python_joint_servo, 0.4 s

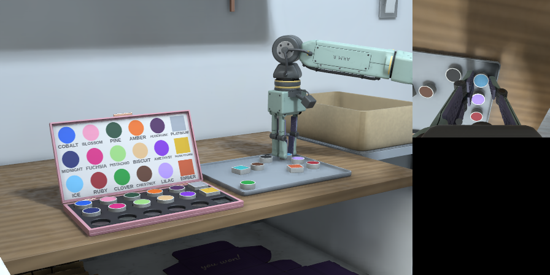R joints 55 98 -82 94 -82 98 -147, 754 -70 30, 0 0 -100, 11 -99 0, 31. Torso joints 551. Base. Camera -332 812 345, 84 -50 -20, -52 -86 -1
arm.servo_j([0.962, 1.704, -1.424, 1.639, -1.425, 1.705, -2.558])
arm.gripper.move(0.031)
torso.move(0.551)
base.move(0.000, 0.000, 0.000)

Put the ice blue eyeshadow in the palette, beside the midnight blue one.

arm.servo_j([0.959, 1.722, -1.407, 1.633, -1.408, 1.721, -2.556])
arm.gripper.move(0.027)
